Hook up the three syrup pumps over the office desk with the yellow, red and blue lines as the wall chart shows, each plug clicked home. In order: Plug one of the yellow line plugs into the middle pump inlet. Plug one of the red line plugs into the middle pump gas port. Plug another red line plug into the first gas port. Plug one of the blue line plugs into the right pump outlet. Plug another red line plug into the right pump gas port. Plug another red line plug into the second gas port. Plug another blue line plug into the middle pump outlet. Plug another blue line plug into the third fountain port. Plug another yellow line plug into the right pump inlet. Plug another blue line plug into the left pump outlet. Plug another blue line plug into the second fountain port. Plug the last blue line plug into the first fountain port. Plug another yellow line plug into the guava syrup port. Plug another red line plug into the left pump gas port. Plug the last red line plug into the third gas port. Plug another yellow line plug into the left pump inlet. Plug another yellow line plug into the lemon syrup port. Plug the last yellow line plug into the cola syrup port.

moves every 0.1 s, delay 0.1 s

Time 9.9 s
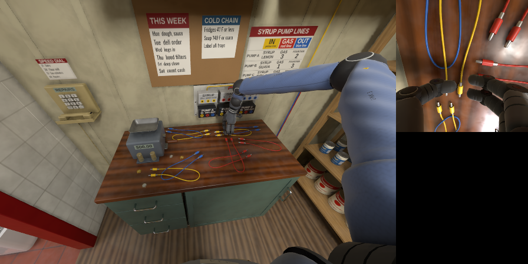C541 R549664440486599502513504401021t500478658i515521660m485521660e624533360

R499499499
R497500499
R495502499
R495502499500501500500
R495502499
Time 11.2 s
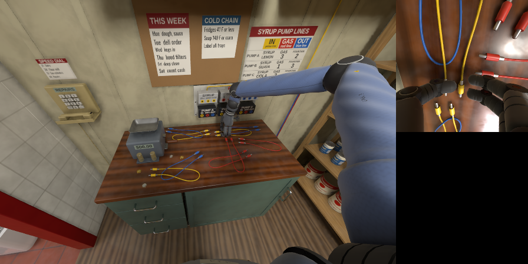C541 R545668441486599502512504401021t500478658i515521660m485521660e621536362

R496502498
R495502499
R496503499
R496503498
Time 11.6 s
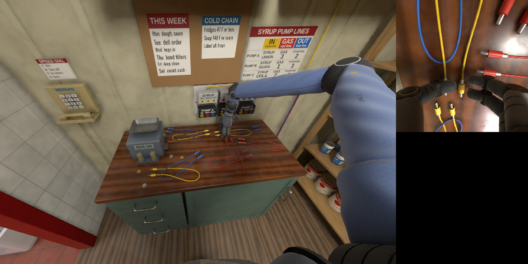C541 R543670441486599503512505401021t500478658i515521660m485521660e620537362

R496502498
R495502498
R495503499
R497502498
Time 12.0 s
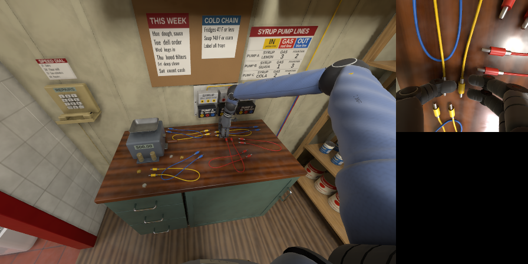C541 R541672440486599503512505401021t500478658i515521660m485521660e619538363

R499500496499500500500
R499499494498500500500
R499499493498500500500
R500499493498500500500
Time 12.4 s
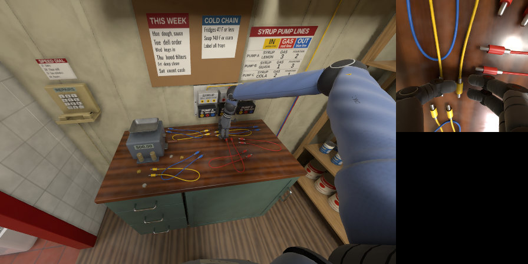C541 R541673439486599501512503401021t500478658i515521660m485521660e619539363

R500499494
R500500494498500499500
R500500494
R499500494498500500500
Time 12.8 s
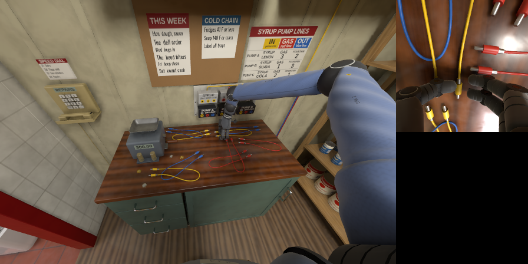C541 R541673436486599498511500401021t500478658i515521660m485521660e619539363

R499500494
R500500495499500500500
R500500497
R499501499
